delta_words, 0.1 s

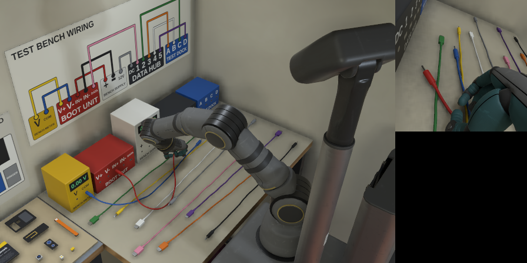R -65 976 1136, -20 95 23, 91 9 41, 2, tips 15 29 90, 15 50 91, 5 36 62. Base. Camera 995, 1 61 80, 100 -2 0

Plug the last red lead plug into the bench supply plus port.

R left 1 down 20 away 3 tipaway 0t500500500i500500500m500500500 B500500500
